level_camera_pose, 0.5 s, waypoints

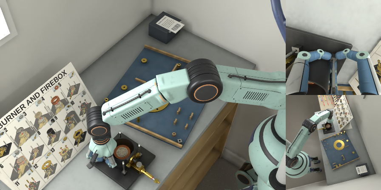R -140 1205 661, 1 100 1, -62 0 79, 13, tips 0 -14 132, 14 7 132, -12 7 132. Base. Camera 1229, 0 78 62, 100 0 0
R465801415501600501438500579013t500500500i500500500m500500500 B500500500

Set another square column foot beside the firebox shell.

R465803415501600501438500579020t500496500i503502500m497502500
